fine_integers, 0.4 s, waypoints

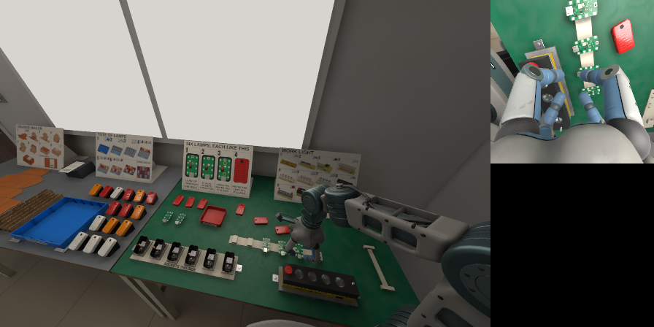R 373 23 109, 0 0 -100, 53 -85 0, 46, tips 0 -33 157, 32 0 158, 0 32 158, -32 0 157. Base. Camera 27 177 711, 81 13 -57, 15 -99 0
37286,2307,10883,-30187,-8611,60,4593,0,-3264,15727,3244,0,15784,0,3229,15761,-3223,0,15697,0,0,0

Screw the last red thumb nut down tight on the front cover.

41444,-456,9483,-26857,-16268,34,4656,0,-3258,15730,3304,0,15777,0,3239,15756,-3306,0,15694,-5,9,0
